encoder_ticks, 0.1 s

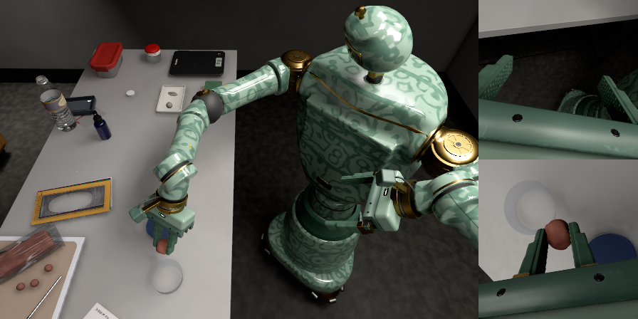R joints 96 17 -71 62 -143 99 -2, 690 -118 68, 42 10 -90, 25 -97 0, 28. L joints 83 58 -37 130 -96 91 -22, 384 134 207, 22 -72 -65, -94 -33 4, 110. Torso joints 312. Camera 788 238 788, -44 -45 -78, -71 70 0
3138,2246,1236,2754,420,3169,2021,28,2995,2712,1624,3523,953,3078,1792,110,312

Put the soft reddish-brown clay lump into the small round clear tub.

3152,2140,1243,2580,441,3117,1959,27,2994,2712,1625,3523,953,3078,1793,110,312
